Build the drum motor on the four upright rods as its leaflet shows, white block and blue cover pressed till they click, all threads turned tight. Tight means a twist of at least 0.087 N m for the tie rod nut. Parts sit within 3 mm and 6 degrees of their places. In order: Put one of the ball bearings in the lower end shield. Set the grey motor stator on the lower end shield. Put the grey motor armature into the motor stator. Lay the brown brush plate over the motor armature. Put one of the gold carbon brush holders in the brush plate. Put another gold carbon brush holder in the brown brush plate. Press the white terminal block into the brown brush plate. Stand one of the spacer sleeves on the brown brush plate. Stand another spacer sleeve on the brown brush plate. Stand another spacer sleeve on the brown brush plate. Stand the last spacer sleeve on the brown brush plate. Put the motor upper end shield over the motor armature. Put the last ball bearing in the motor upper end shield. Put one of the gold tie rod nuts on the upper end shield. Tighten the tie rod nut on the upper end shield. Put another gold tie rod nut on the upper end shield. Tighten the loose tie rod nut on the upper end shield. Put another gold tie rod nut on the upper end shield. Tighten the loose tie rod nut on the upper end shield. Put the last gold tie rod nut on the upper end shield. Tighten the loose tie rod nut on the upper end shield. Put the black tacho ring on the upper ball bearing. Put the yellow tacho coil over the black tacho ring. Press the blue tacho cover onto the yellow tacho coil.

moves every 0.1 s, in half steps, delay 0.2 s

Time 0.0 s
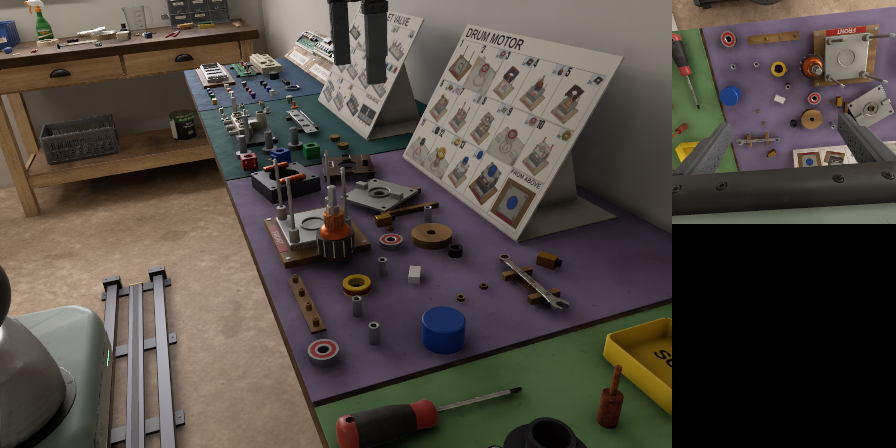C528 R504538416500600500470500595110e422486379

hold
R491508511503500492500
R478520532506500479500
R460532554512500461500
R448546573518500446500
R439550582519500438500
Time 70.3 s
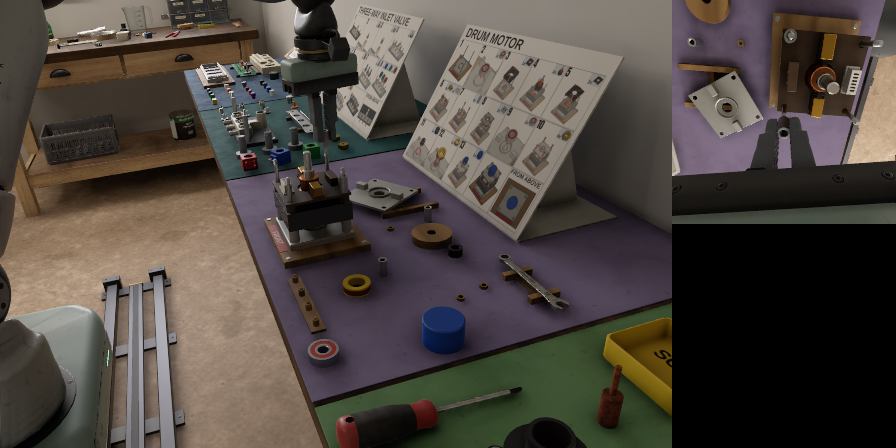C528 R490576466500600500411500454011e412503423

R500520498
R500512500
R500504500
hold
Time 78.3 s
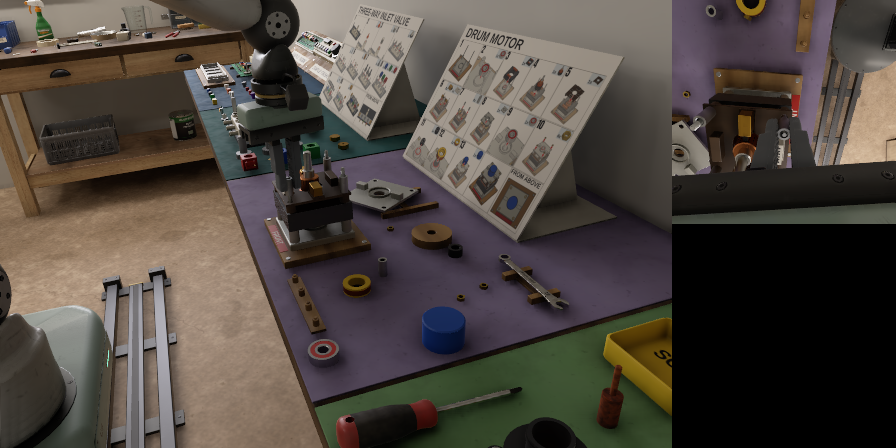C528 R477586438500600500411500454011e402489403

R500504502500498500510
hold
hold
hold
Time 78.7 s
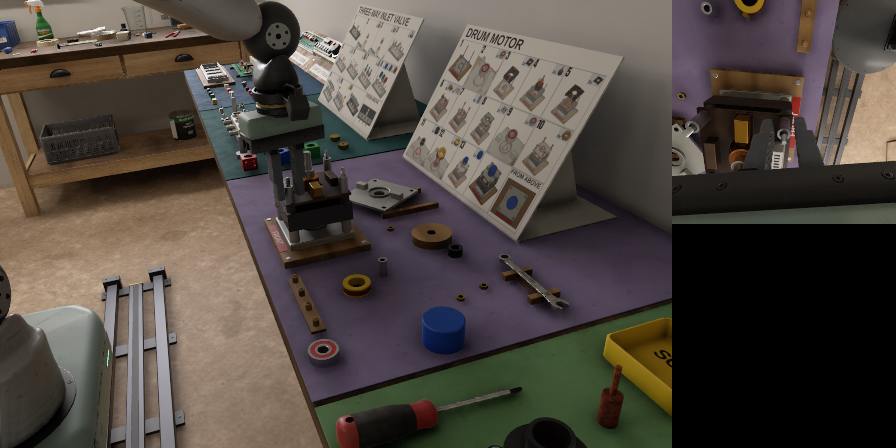C528 R477587439500600500412500453021e402490405

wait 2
R500472500
R502444498
R513432491
R530442483500502500506
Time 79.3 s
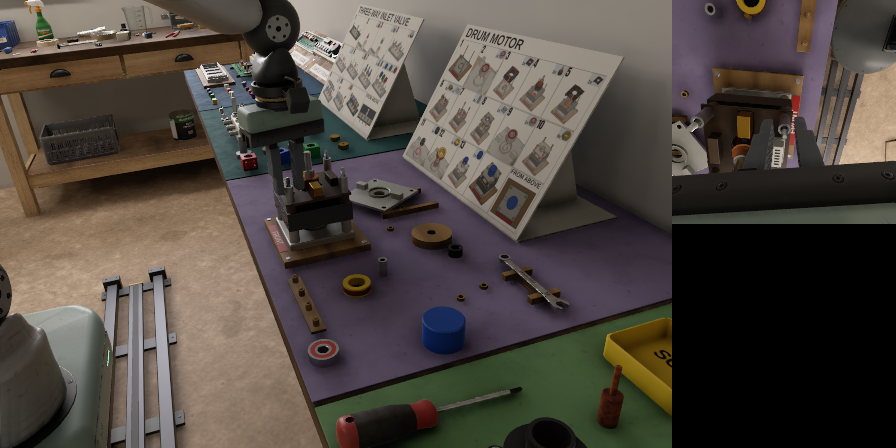C528 R477581439500600500412500453021e402489401

R554494470e524512523
R571550461
R579576458
R579576456
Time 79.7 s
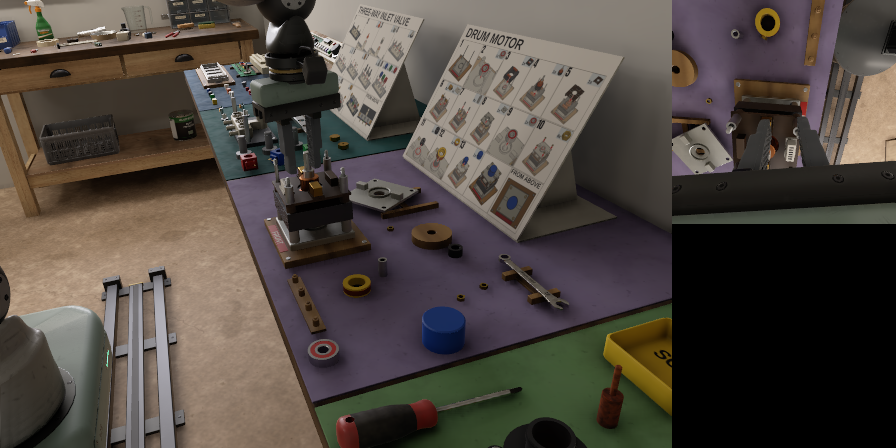C528 R488579433500600500411500454027e407491405

R577576456
R573574460e570544538
R558556468
R539538478
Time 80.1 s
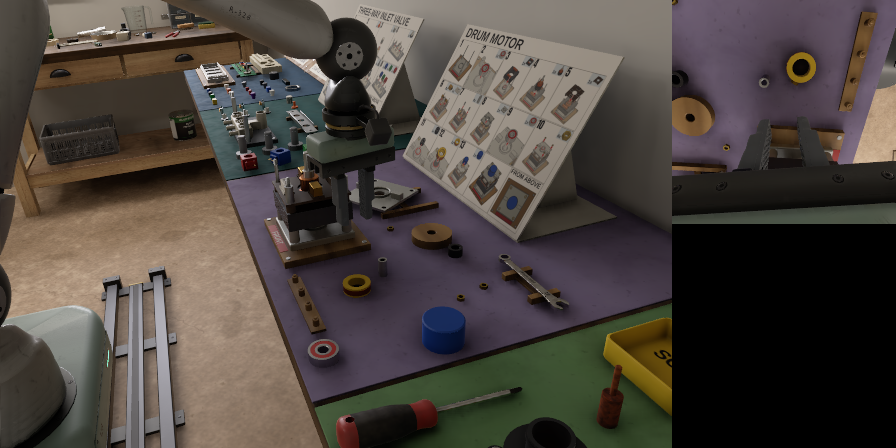C528 R505596423499600500411499454027e423500414

R517518488
hold
hold
hold
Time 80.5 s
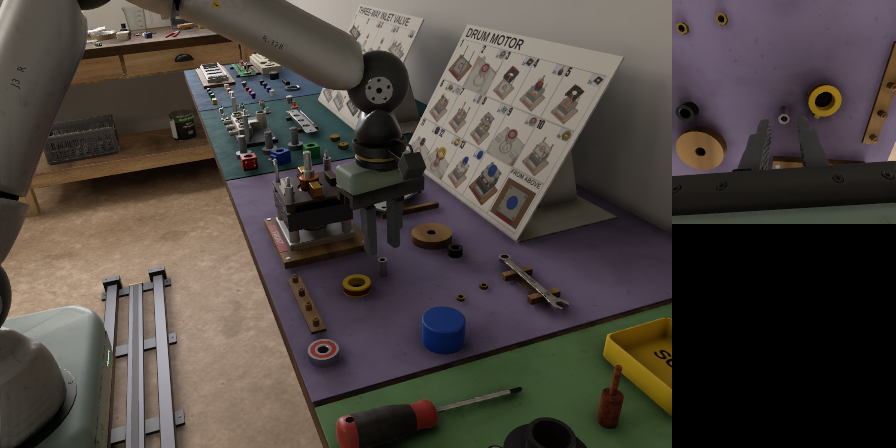C528 R510601420500600500411500454027e429503416

R502518500
R500538500
R500542500
R500534500
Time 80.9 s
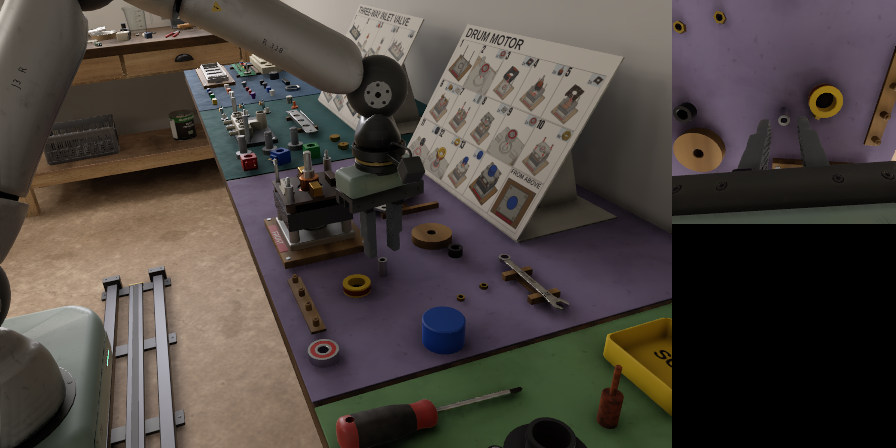C528 R510605420500600500411500453027e430504417

R500520500
hold
hold
R502498500500500500473
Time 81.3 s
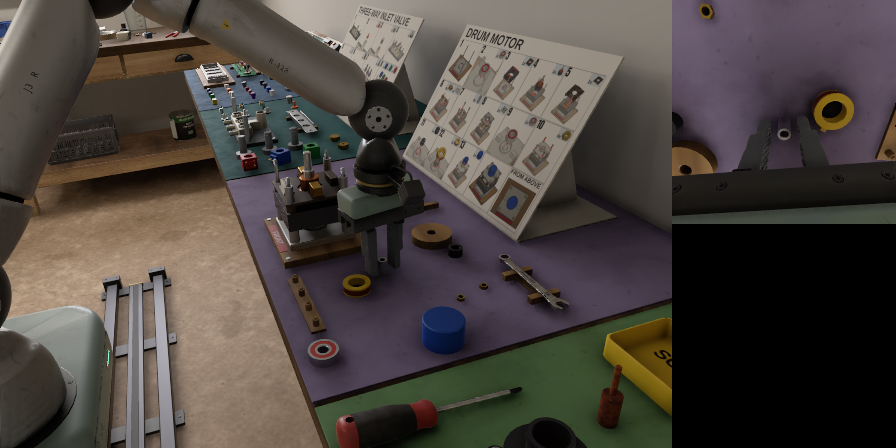C528 R510610420500600500411500454027e432506418

hold
R500500500
hold
hold
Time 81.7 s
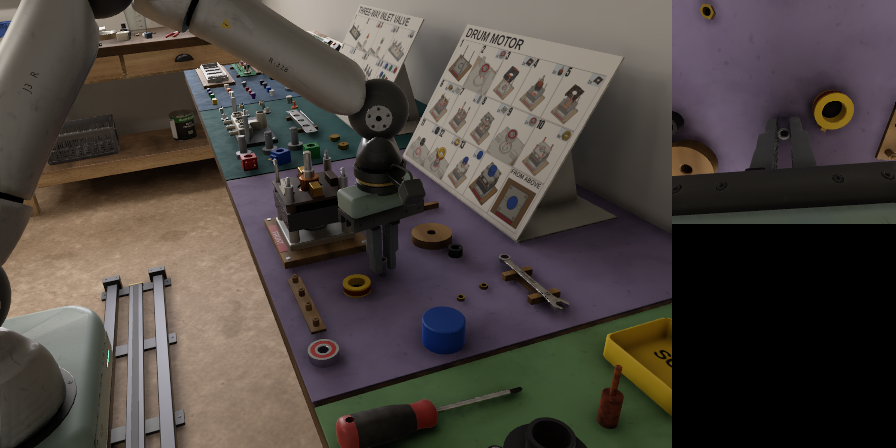C528 R510610420500600500411500454011e432506418

hold
R500472500e488492499
R498440502e475480489
R491412509e464470480
R480398520e454464475
R455410543e442464478
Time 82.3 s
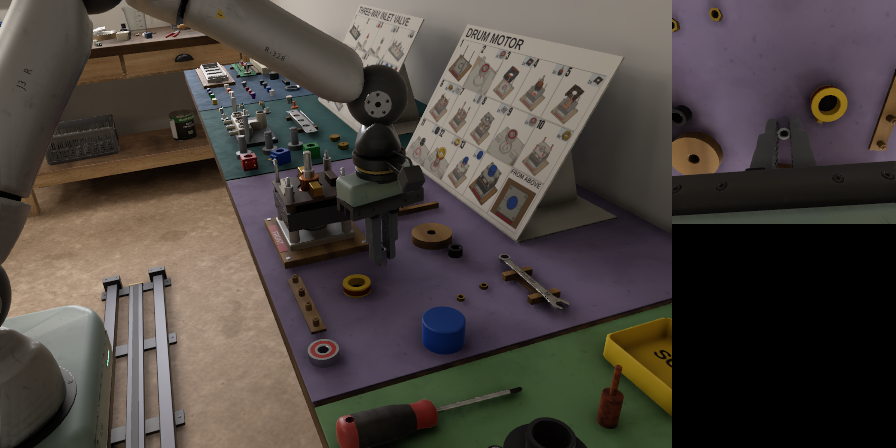C528 R509601421500600500411500454011e427502415

R435432563e435470483
R426444574e435476485
R423446576e439478483
R421444576e446482482
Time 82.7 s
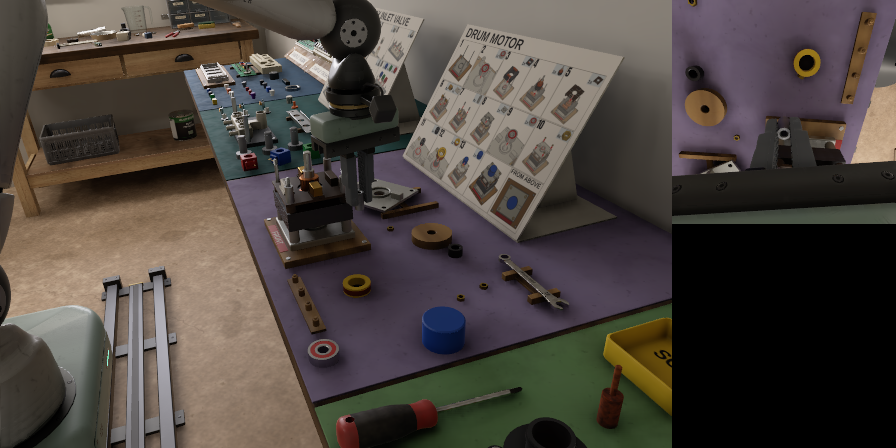C528 R498583431500600500411500454011e413495411

R423444576e451484485
R424446574e457488487
R426454572e465494492
R442488556
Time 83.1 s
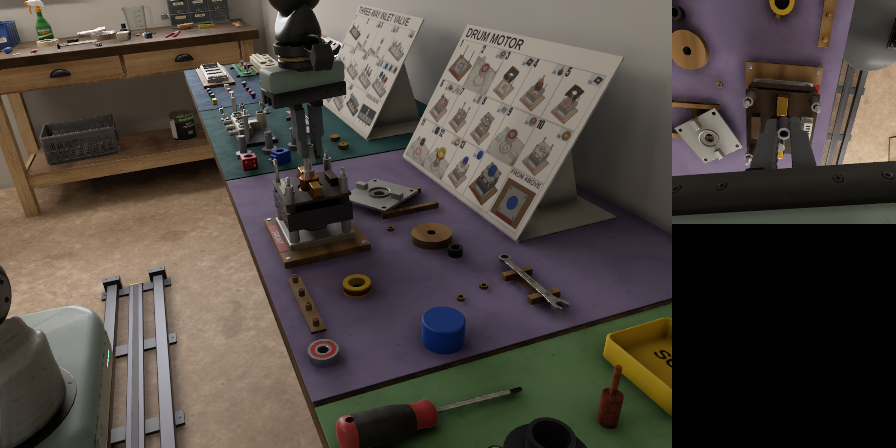C528 R481570448500600500411500454011e402491407

R464526536
R484546516
R495544506
R500526500
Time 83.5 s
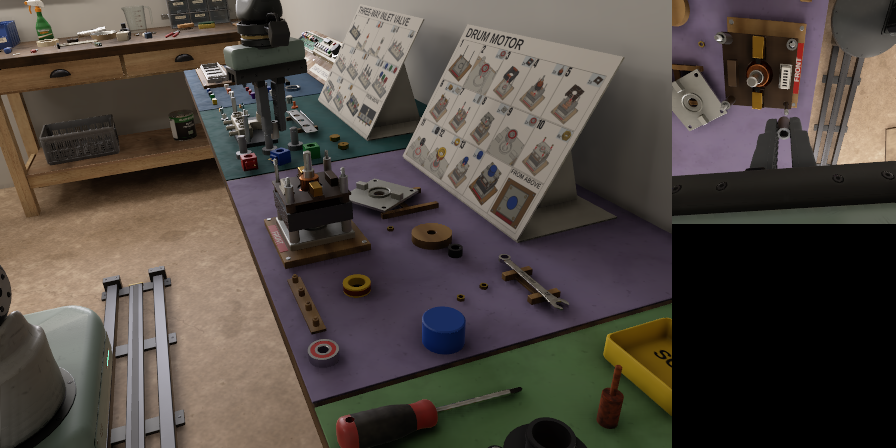C528 R470570459500600500411500454011e398492409

R500508500
hold
hold
R500510500
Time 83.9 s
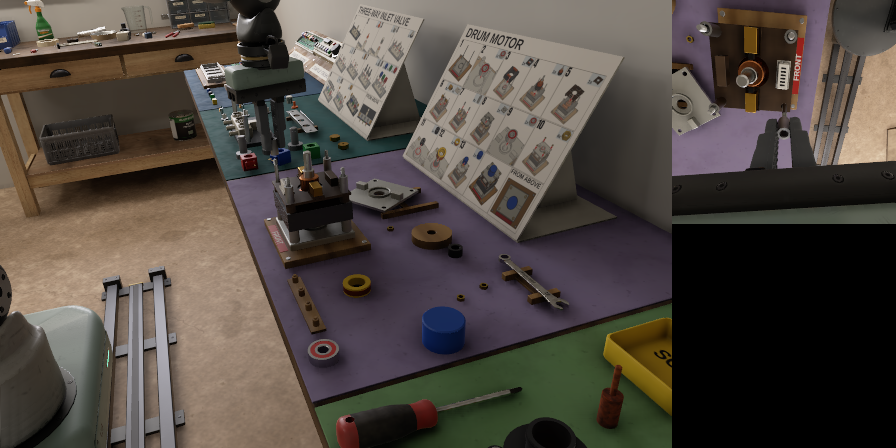C528 R470575459500600500411500454011e398492409

R500520498
R500522498
R500518500
R500512502
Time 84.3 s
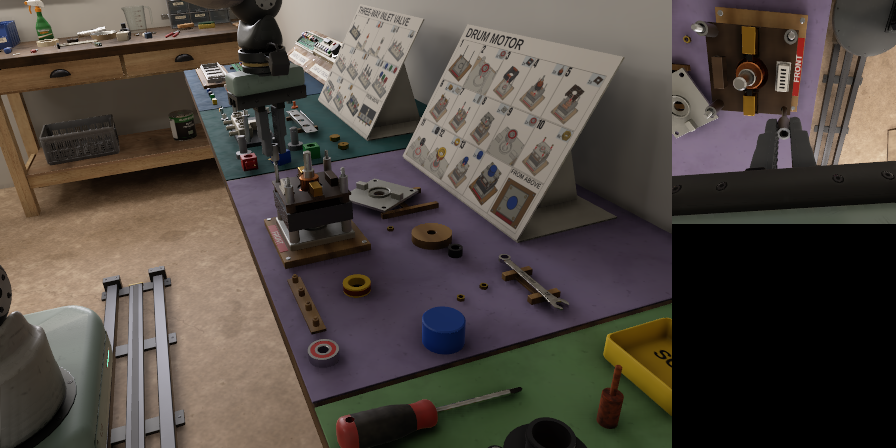C528 R470578459500600500411500454011e399493410

hold
hold
hold
R500518498e496506514
R500534498
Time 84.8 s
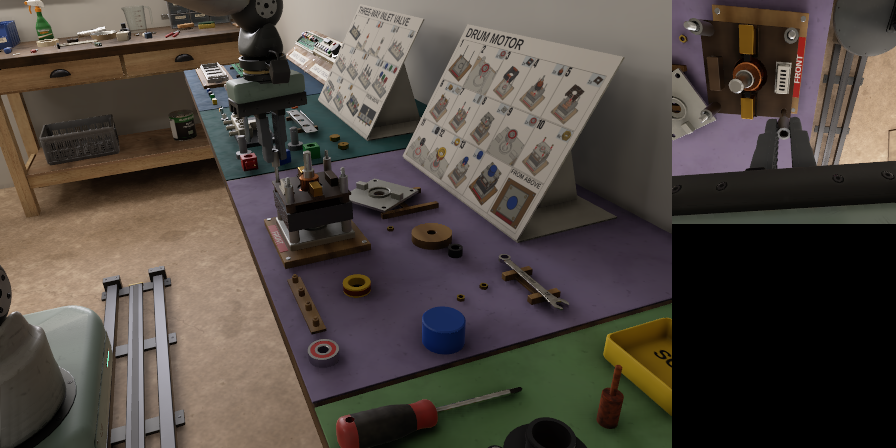C528 R470580459500600500411500454011e399493411

R500534500
R500524500
R500514500
R500506500500498500510
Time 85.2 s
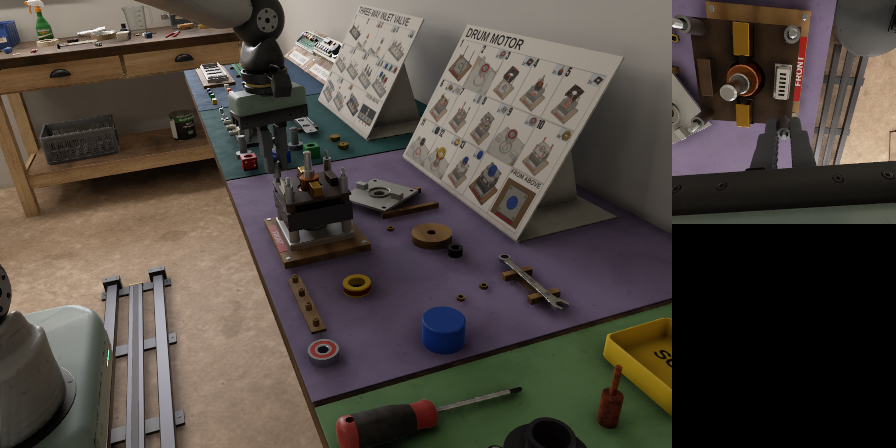C528 R470586459500600500411500454011e399495414

R500502500
hold
hold
hold
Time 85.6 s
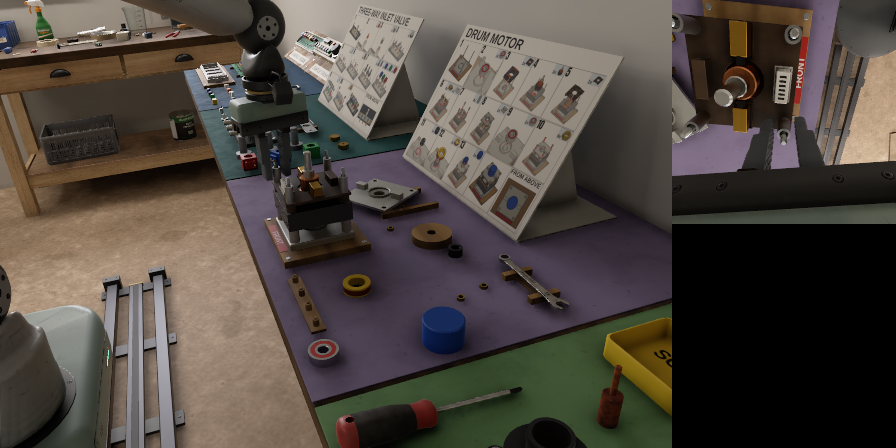C528 R470587459500600500412500453021e399495414

hold
R500474500
R504446502
R521428512500496500500
R545430527500490500500e522514519
R570466540500484500500e543536551
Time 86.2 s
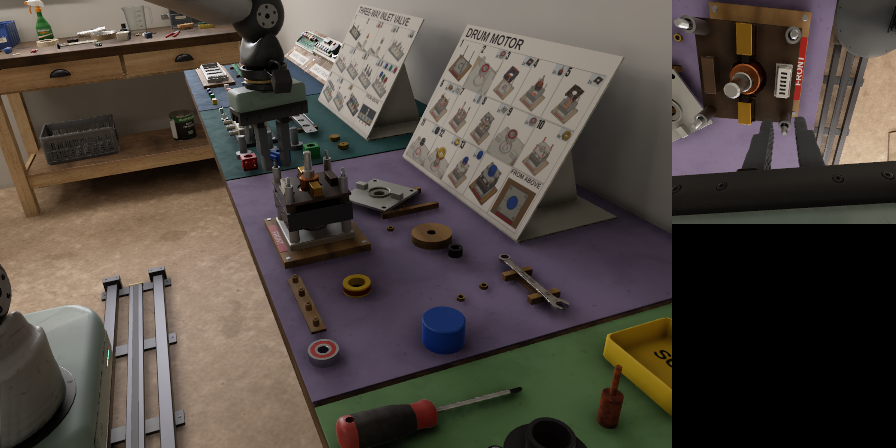C528 R471579459500600500412500452021e400493412

R587508552500478500500e565554567
R595530555500476500500e581564567
R595536555500476500500e586570558
R593538554500478500500e591574548
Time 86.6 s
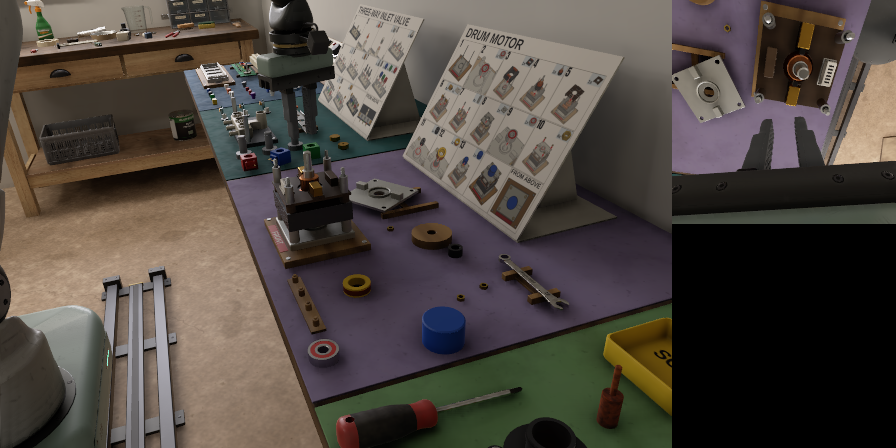C528 R487574469500600500419500441021e413504424

R591544552500480500500e590580538
R574554542502482498500e577574529
R555566532502486498540e556564522
R532570520502492498540
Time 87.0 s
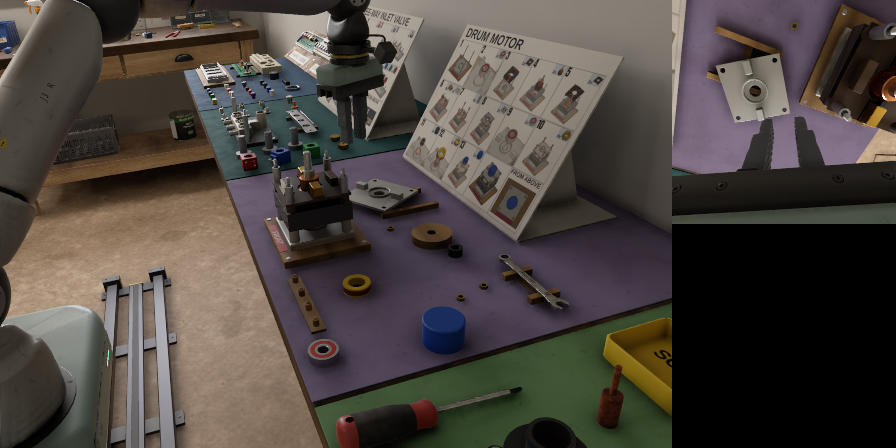C528 R507583480500600499430499429021e432521433

R515570512502496500540
R504560504500498500540
R502548500500500498536
R500526500
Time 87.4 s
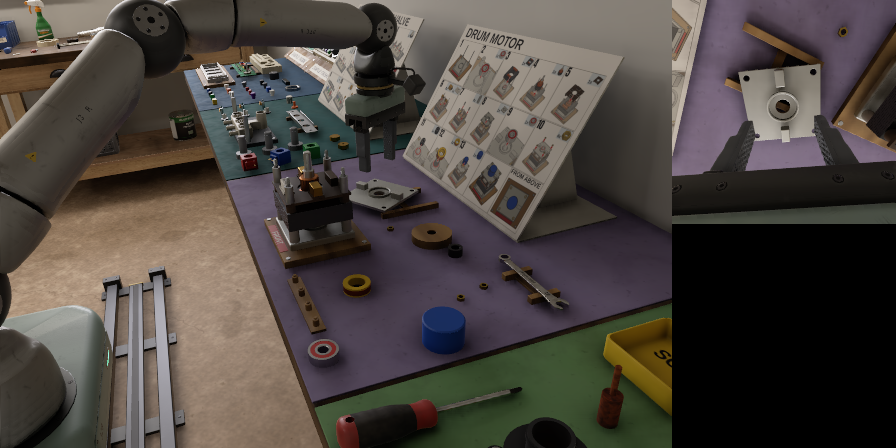C528 R513598484500600500434500425089e437529436

hold
hold
hold
hold
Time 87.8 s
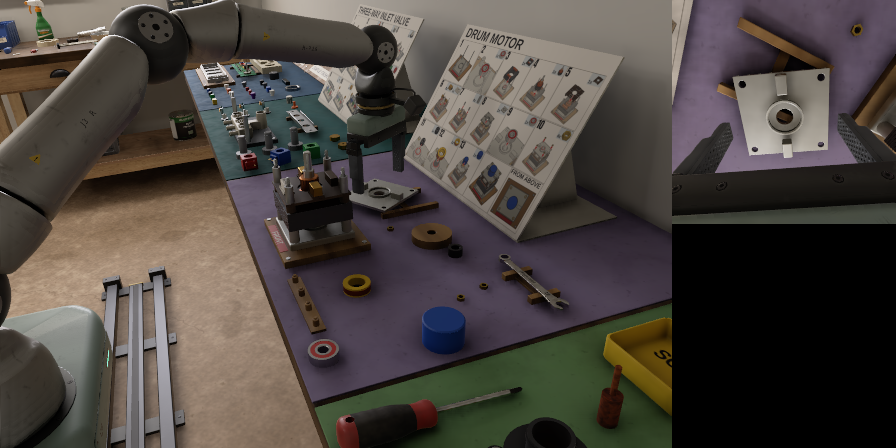C528 R513603484500600500434500425109e437529437

hold
R500518500
R498538500
R498542500
R500534500e499516510
R500520500
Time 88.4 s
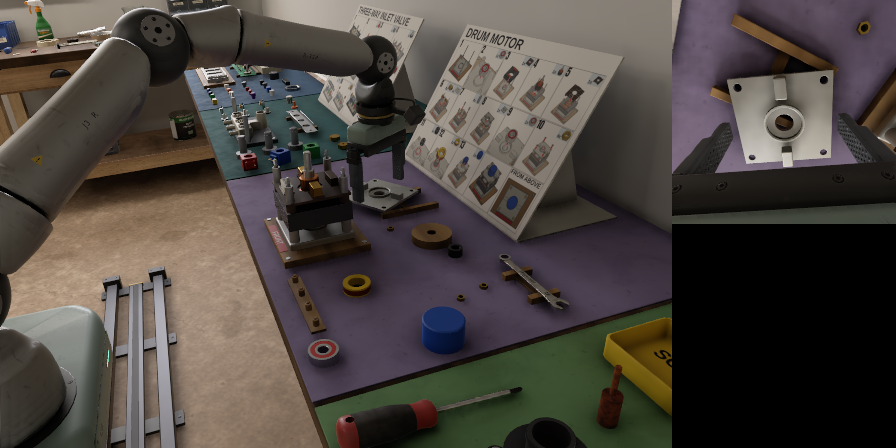C528 R512609484500600500434500425109e437531438

hold
hold
R500500500500500500460
R500500500500500502460
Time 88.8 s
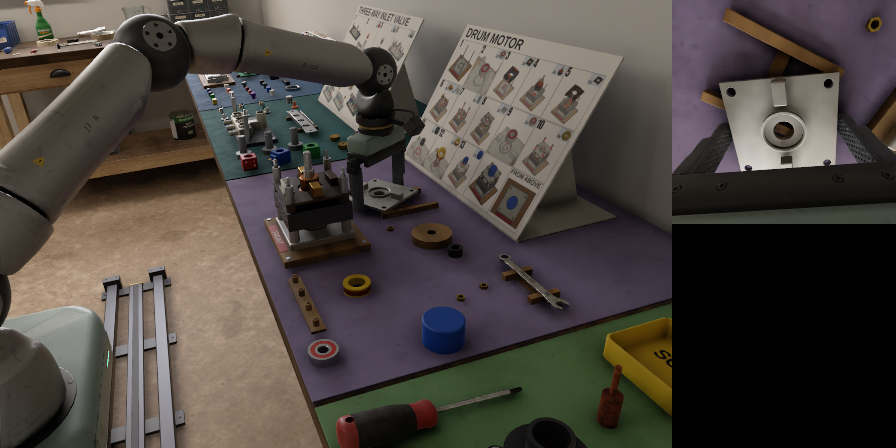C528 R512611484500600500434500425109e437532439

R500500500500500502460
R500500500500500500490
R500500500500500500490
R500500500500500500490
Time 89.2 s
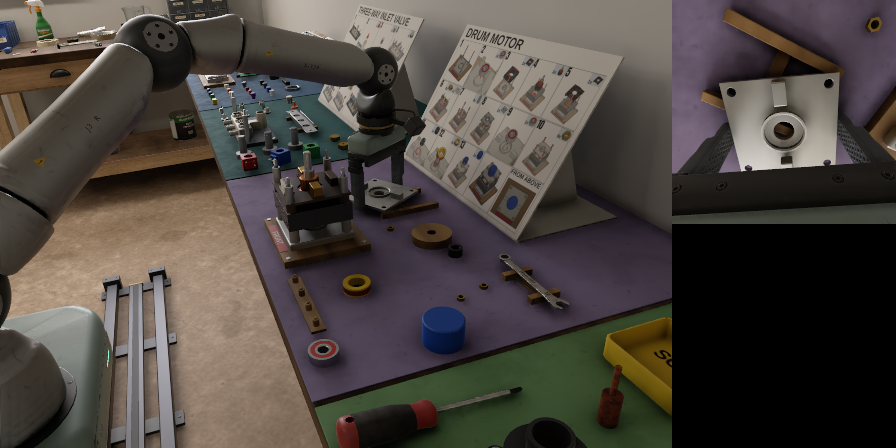C528 R512611484500600500434500425103e437532439

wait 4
R500472500
R500440500
R500408500
R498390498500502500500
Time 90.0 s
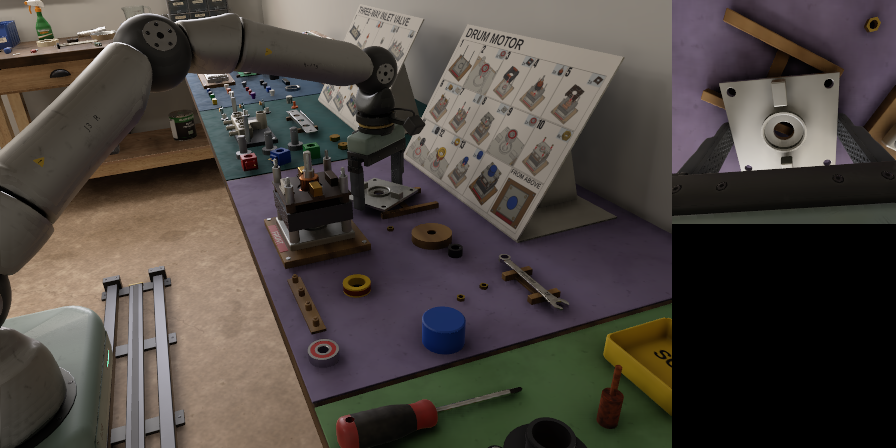C528 R512608484500600500434500425103e437530437

R489384487500506500500e486460480
R473394471500514500500e466448480
R451420450500526500500
R435442429500534500500
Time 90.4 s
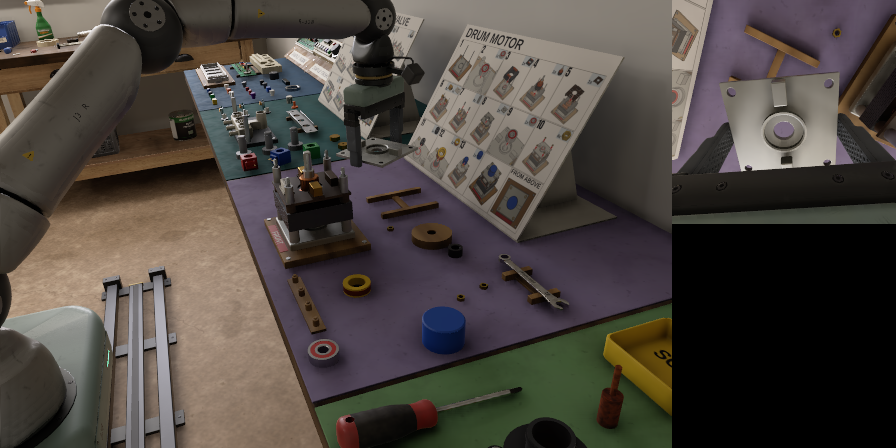C528 R511584482500600500431500427103e433521433

R426458418500538500500
R423468415498540502500e413426448
R425476417498540502500e419438445
R432488424498536500500e432446440
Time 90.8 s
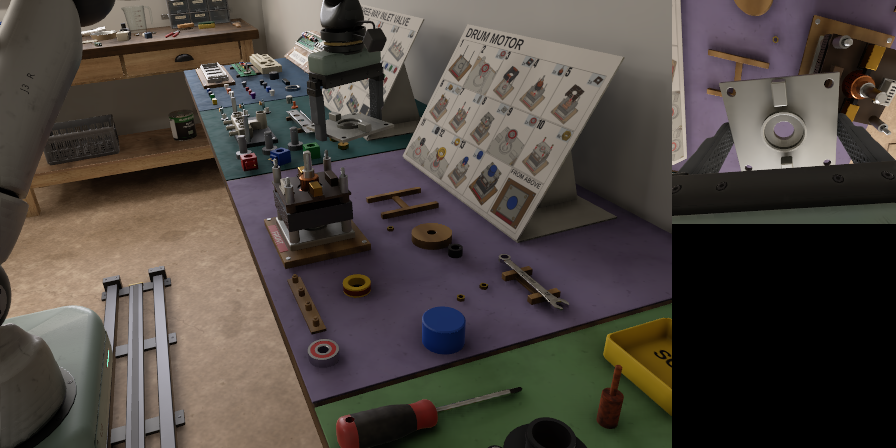C528 R496572466501600501415501448103e414502422

R454512447498524500500e458470461
R477532475498512502500
R492526495
R498508500
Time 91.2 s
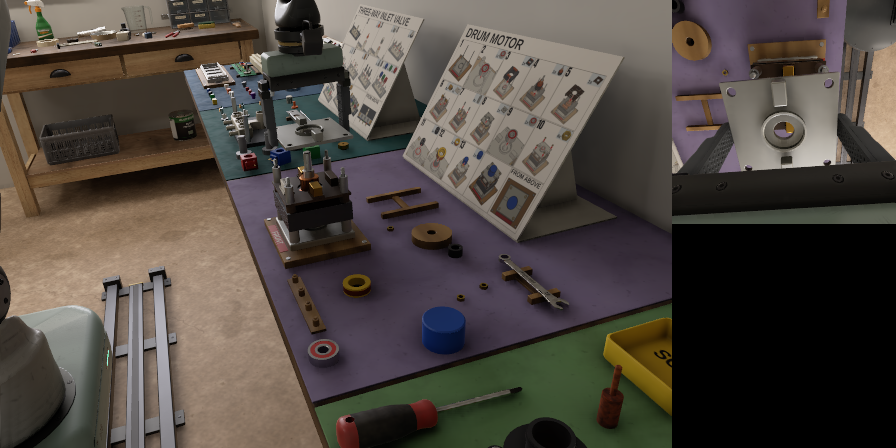C528 R484572452500600500405500468103e404495413

R500500500
hold
R500502500
R500520500
R500536500502500500500
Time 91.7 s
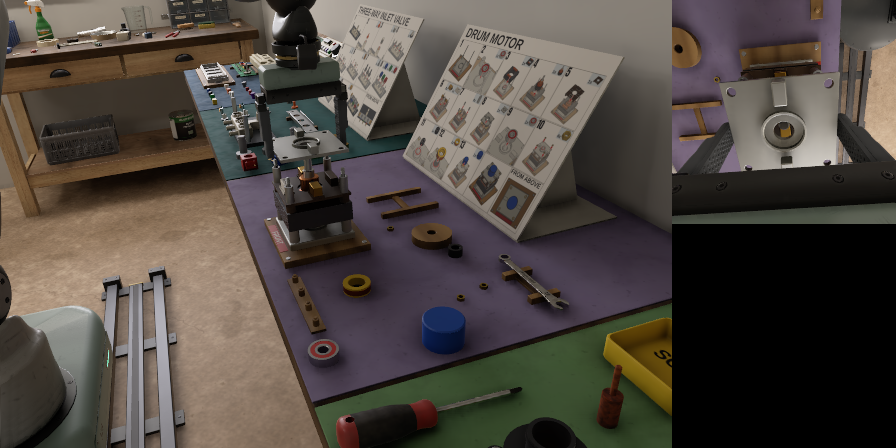C528 R483574452500600499405500469103e404495414

R502536500
R500528498
R500524500
R500520500
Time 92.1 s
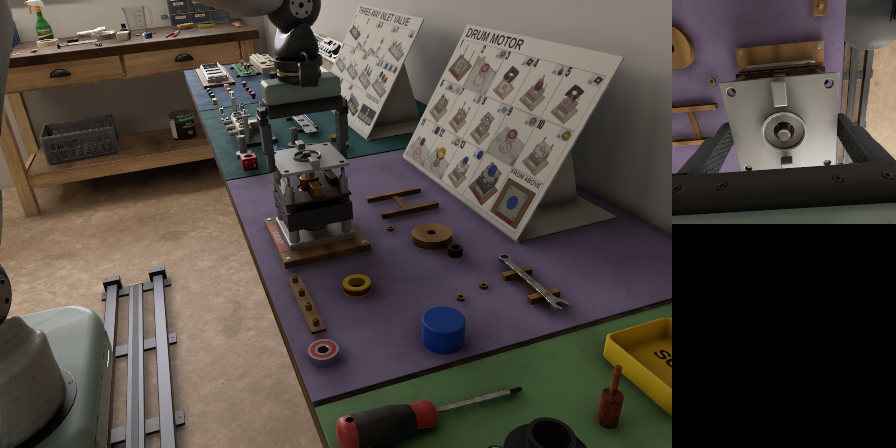C528 R484581452500600500405500469103e405496415

R500512500
hold
hold
R500504500500500500510
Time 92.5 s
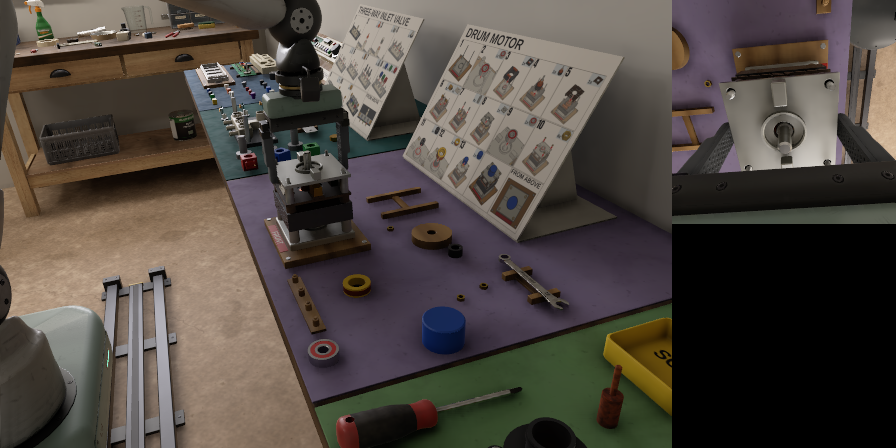C528 R484585452500600501405500469103e406497416

hold
hold
hold
hold
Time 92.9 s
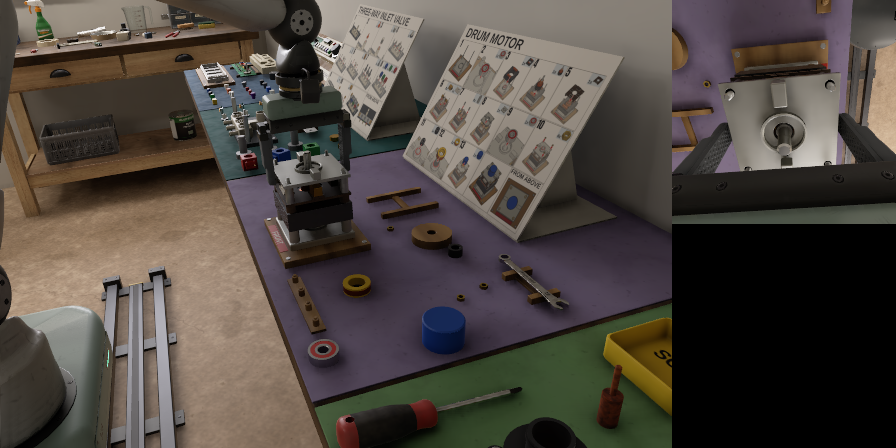C528 R484585452500600500405500469110e406497416

hold
R500472500e492496497
R501448494
R502450462
R506468426
R507494402e498472445
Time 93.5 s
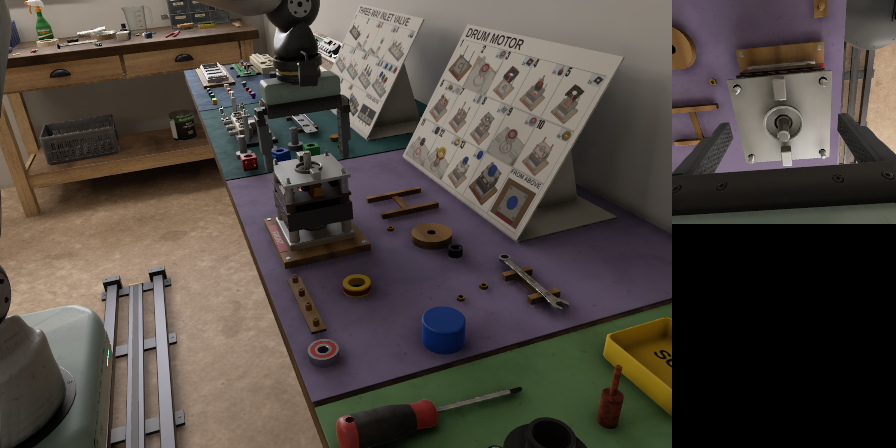C528 R484577449500600501405500469110e404494412

R508516392498500500460e499476450
R508526390498500500460e506478448
R508526388500502500461e508480449
R508526388e509484453
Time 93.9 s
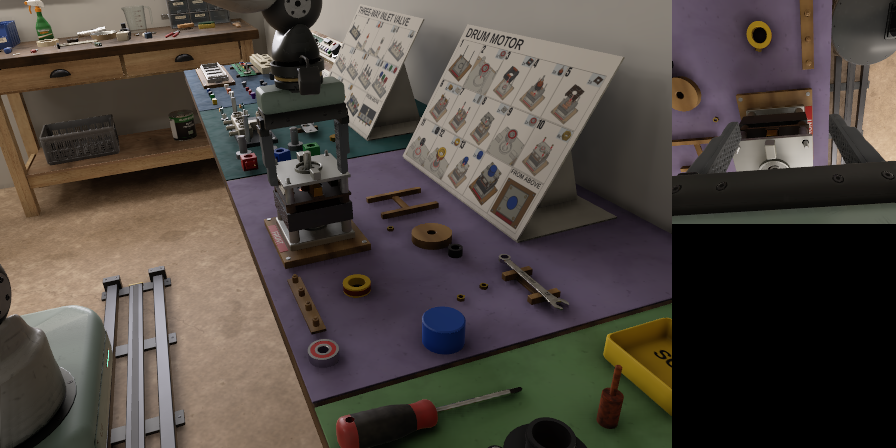C528 R486579426500600500405500469070e405488400

R508524388e511488457
R508524388
R508526388
R510528390
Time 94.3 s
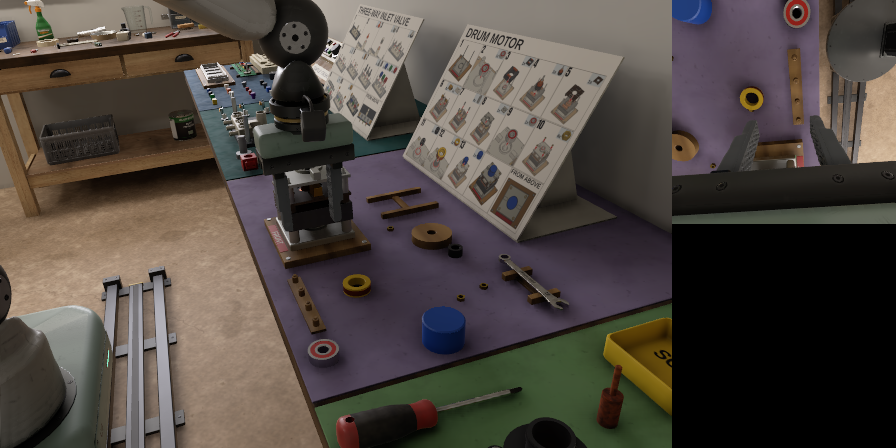C528 R487584401500600501405500470052e407485389

R509532396e525502495
R506546426
R503560458498500500500
R502558482
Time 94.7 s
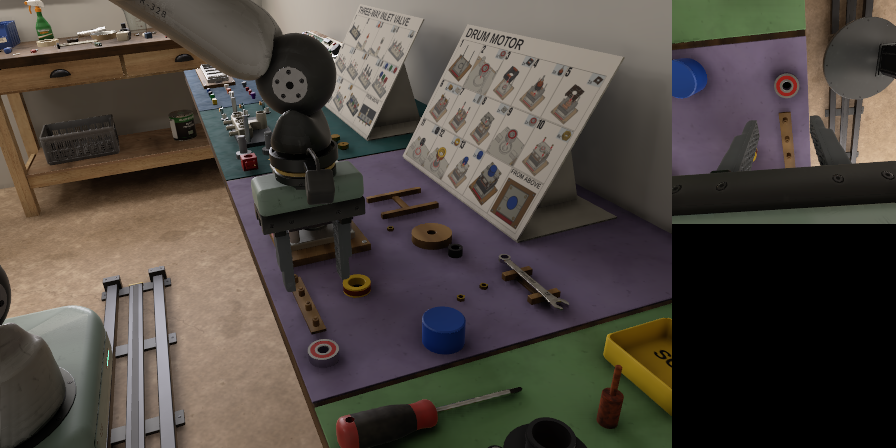C528 R489592380500600501405500470052e413485388

R500546496
R500526502
hold
hold
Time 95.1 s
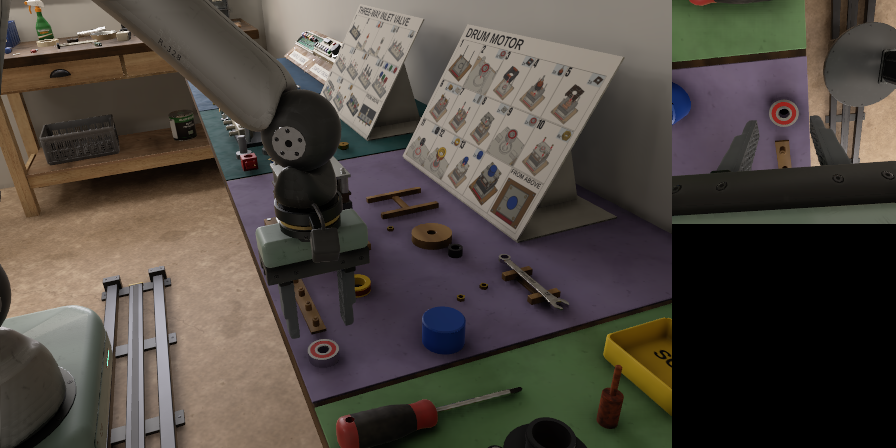C528 R489602377500600500405500470052e419488392

hold
R500520500
R500538500e526516523
R502540500e527516525
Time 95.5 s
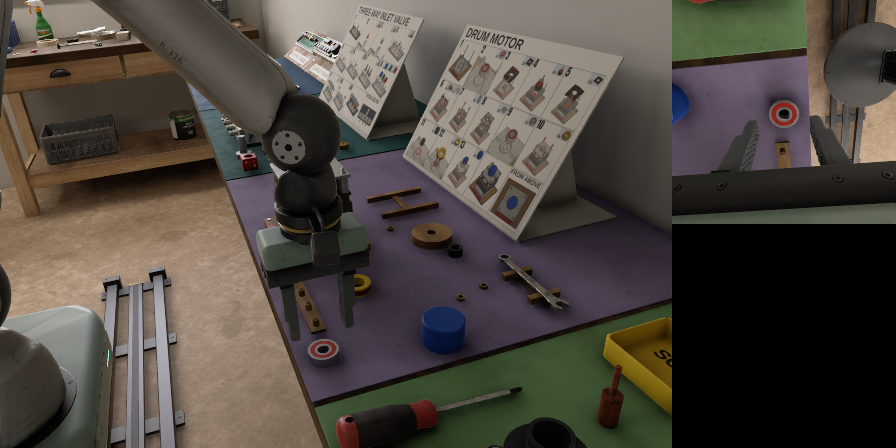C528 R489604377500600500405500470052e420489393

R500532500
R500520500
hold
hold
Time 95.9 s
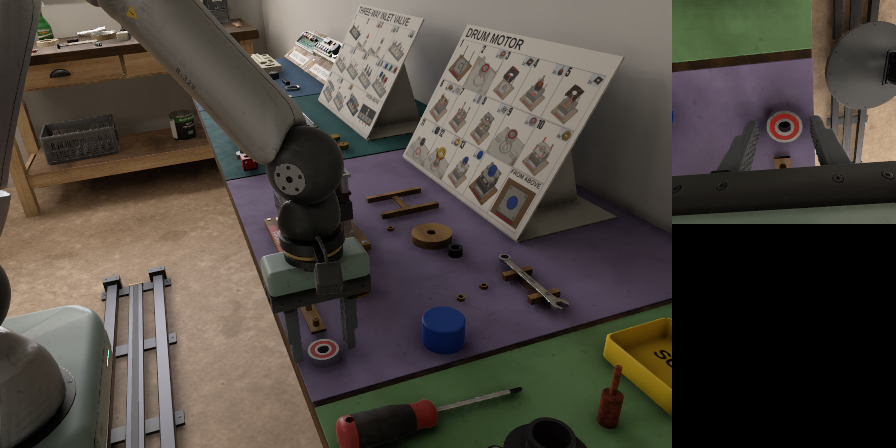C528 R489611377500600500405500470052e425491397

R500498500500500500460
R500500500500500500460
R500500500500500500460
R500500500500500500490
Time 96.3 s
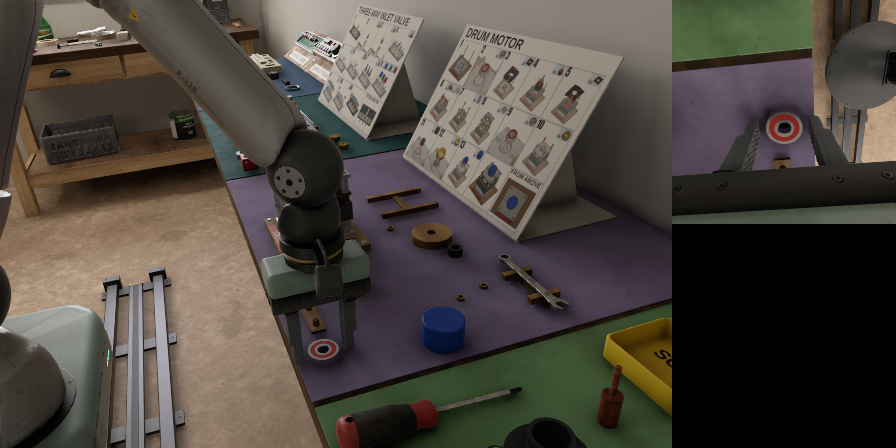C528 R489611377500600500405500470035e425491397

R500500500500500500490
R500500500500500500490
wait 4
R500472502
R499442510
R496424540
R494422570e439482483
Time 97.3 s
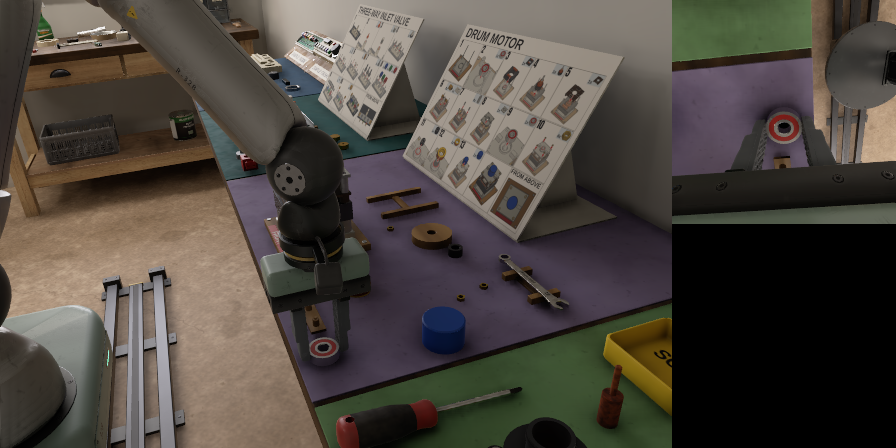C528 R489607378500600500405500470035e420489394

R492432592e450490499
R492446606
R492454612
R492454612
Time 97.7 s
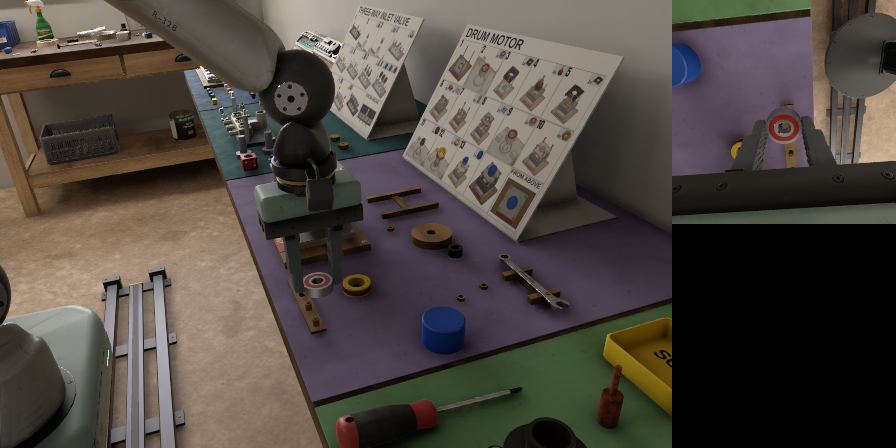C528 R488591394500600500405500470035e409486392

R492454612e480510532
R492454612e483514542
R492454612e487516543
R492454610e491518543
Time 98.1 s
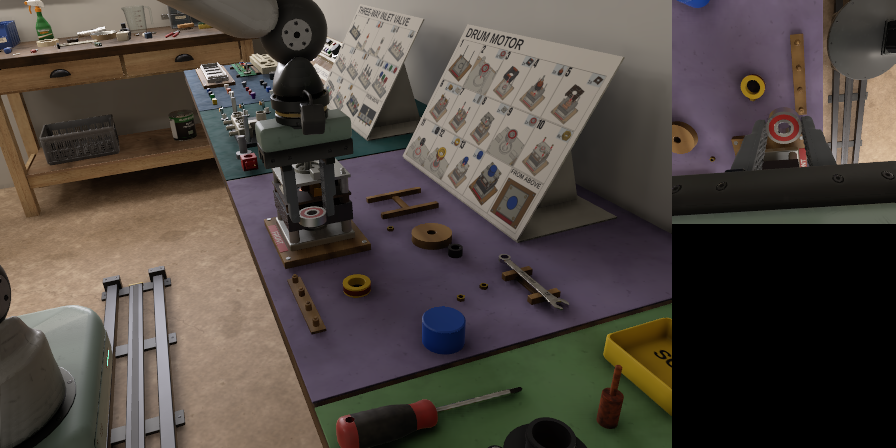C528 R486581419500600500405500470035e405488399

R492454610e495520546
R491460604e499522548
R494484576
R497508546
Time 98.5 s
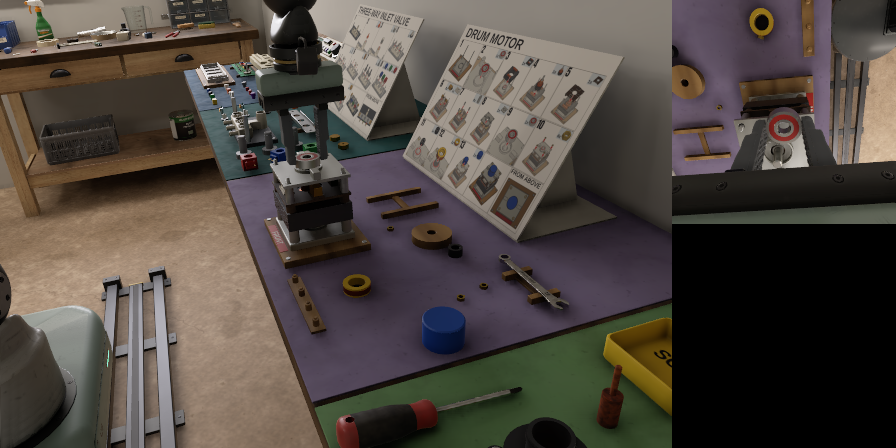C528 R484570443500600500405500470035e403492409

R500510518
hold
R500500500
hold
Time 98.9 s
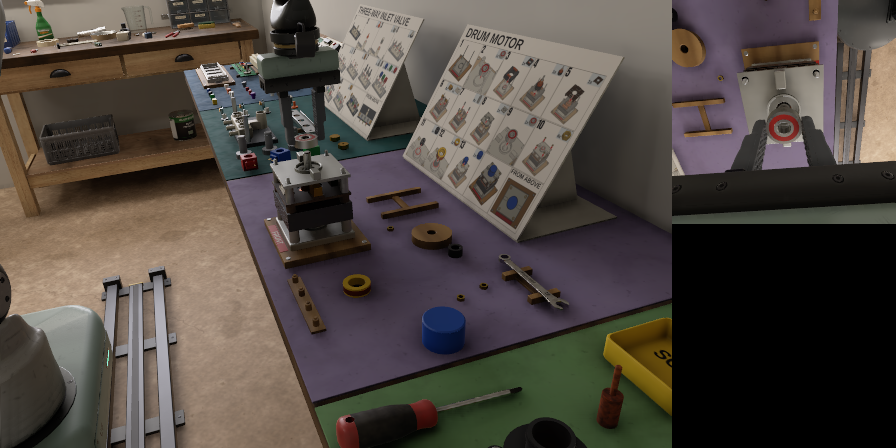C528 R483571452500600500405500470035e404494413

R500502500
R500508498
R500516498498500500500
R500518500
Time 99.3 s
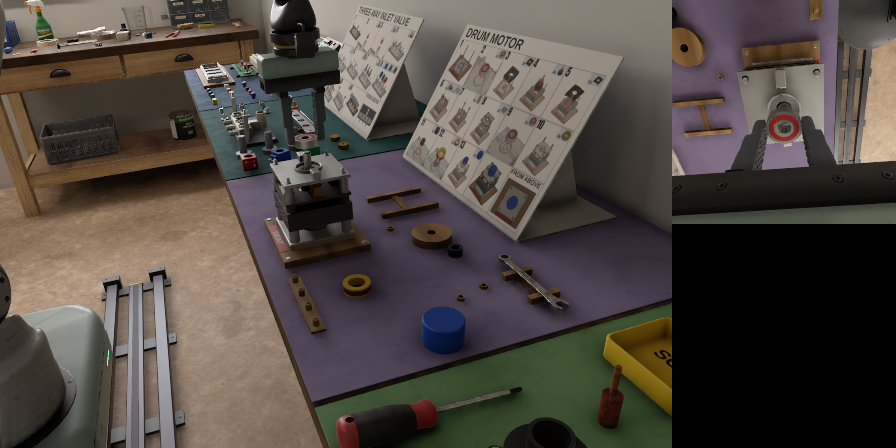C528 R483571452500600500405500470035e404494413

R500516500
R500508500
hold
hold
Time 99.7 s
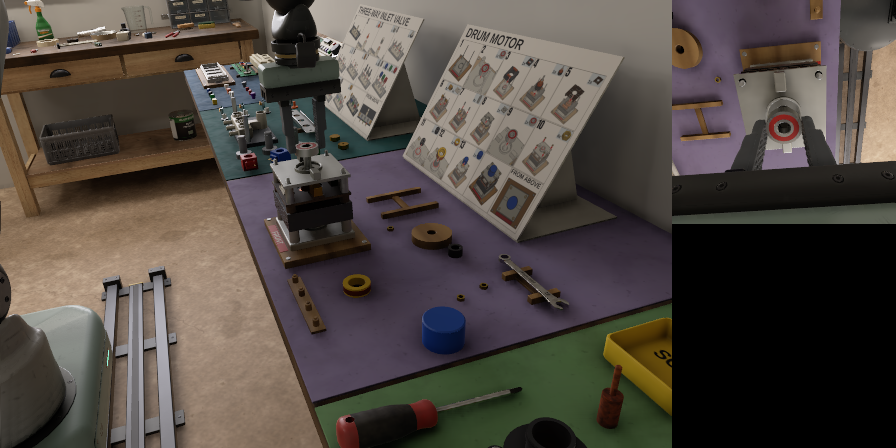C528 R483574452500600499405500470035e404495414

R500504500500500500510
R500500500500500500508
R500490500
R498480500500498500472
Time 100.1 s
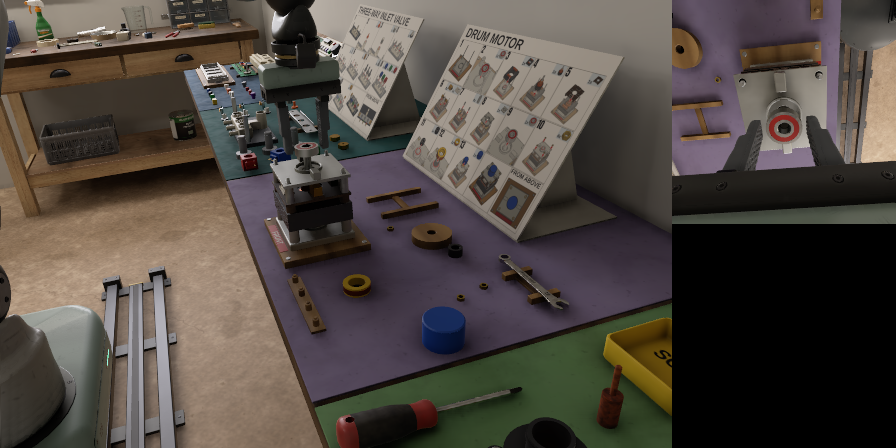C528 R484574452500600499405500470044e404495414

R500486500
R502492500502500500500
R502500498
R500508500
